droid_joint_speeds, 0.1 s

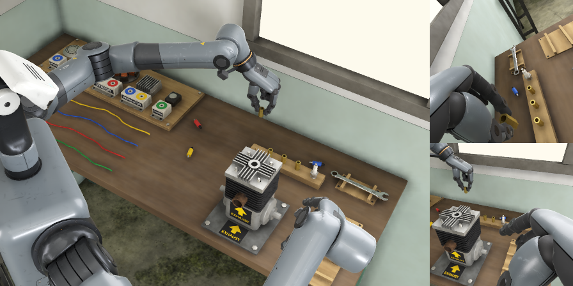R joints 21 72 6 109 112 -81 15, 514 -276 279, -27 49 -83, 88 48 0, 71, tips 16 -13 122, 29 105 124, 6 44 75, -13 40 66. L joints 64 51 -48 85 80 -65 -2, 700 146 187, 0 0 -100, -73 68 -1, 0, tips 16 -34 124, 24 -57 125, 6 -44 66, -13 -41 58. Torso joints 608. Base. Camera 13 -780 1219, 35 60 -72, 87 -48 2

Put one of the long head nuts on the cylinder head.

[0.02, 0.00, 0.00, -0.01, 0.01, -0.01, 0.01, 0.26, 0.000, 0.000, 0.000, 0.000, 0.000, 0.000, 0.000, 0.000, 0.000, 0.000, 0.000, 0.000, 0.36, 0.13, -0.20, 0.33, -0.21, -0.18, 1.00, 1.00, 0.000, 0.000, 0.000, 0.000, 0.000, 0.000, 0.000, 0.000, -0.009, 0.000, 0.000, 0.000, -0.006, 0.000, 0.000, 0.00]
